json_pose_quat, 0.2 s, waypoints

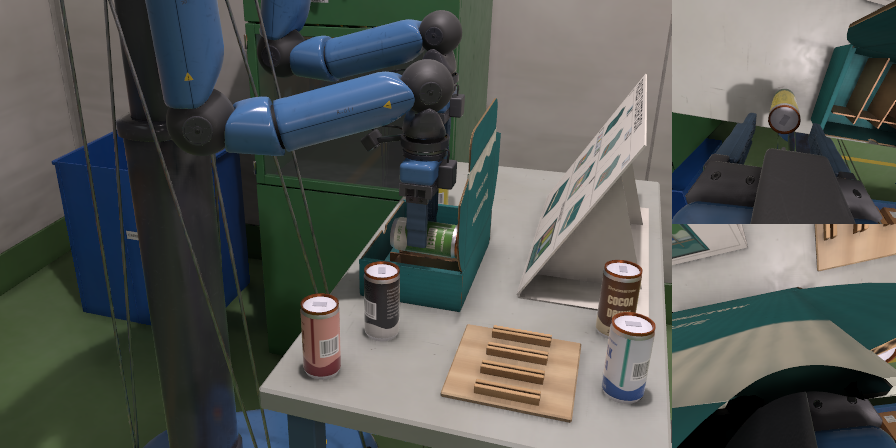R 377 -89 959, 0 0 -100, 0 -100 0, 49. L 329 196 980, 0 0 -100, 0 -100 0, 76. Base. Camera 626 -1092 1447, -33 85 -42, 94 35 -2
{"right": {"position": [0.377, -0.089, 0.959], "rotation": [0.001, -1.000, 0.002, 0.002], "gripper": 0.049}, "left": {"position": [0.329, 0.196, 0.980], "rotation": [0.002, 1.000, 0.000, 0.000], "gripper": 0.076}, "base": [0.000, 0.000, 0.000]}

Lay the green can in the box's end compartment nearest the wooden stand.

{"right": {"position": [0.382, -0.087, 0.954], "gripper": 0.045}, "left": {"position": [0.329, 0.196, 0.965], "gripper": 0.064}}
